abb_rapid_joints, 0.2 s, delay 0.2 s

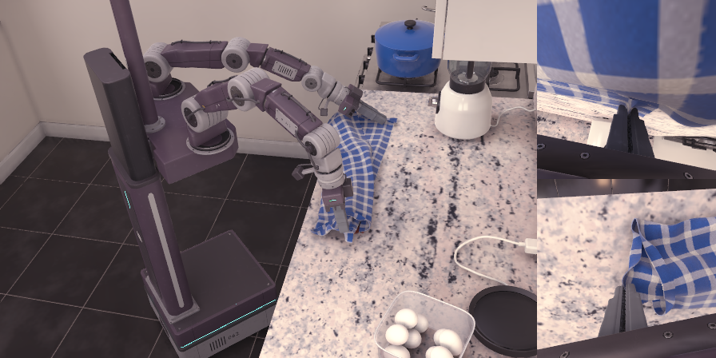R joints 78 49 58 5 63 -46, 188 -706 60, 11 -15 -98, 57 82 -6, 3. L joints -43 76 39 3 7 -3, 603 -328 18, 61 -58 -54, 69 73 -1, 2. Torso joints 642. Camera -449 -1647 1139, 33 71 -62, 87 -49 -10
T_ROB_R: MoveAbsJ [78.4,49.2,58.0,5.3,63.2,-45.9], vmax, fine, tool0;
T_ROB_R: g_MoveTo 2.5;
T_ROB_L: MoveAbsJ [-43.3,76.0,39.4,3.1,6.9,-2.8], vmax, fine, tool0;
T_ROB_L: g_MoveTo 2.0;
Set_torso [642.4];

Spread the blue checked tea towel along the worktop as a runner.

T_ROB_R: MoveAbsJ [78.4,49.1,57.8,4.7,63.2,-45.4], vmax, fine, tool0;
T_ROB_R: g_MoveTo 2.6;
T_ROB_L: MoveAbsJ [-43.1,76.4,37.9,2.0,9.1,-2.2], vmax, fine, tool0;
T_ROB_L: g_MoveTo 0.0;
